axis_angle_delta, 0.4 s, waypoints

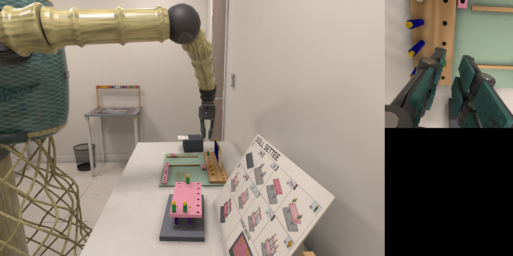R 796 125 147, -1 0 -100, -89 45 1, 20. Base. Camera 412 -1042 493, 25 94 -25, 97 -25 0

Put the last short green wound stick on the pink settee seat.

position: 1.6 2.7 -1.3; rotation: 0.28 -0.45 -0.85 0.9
base: 0.0 0.0 0.0
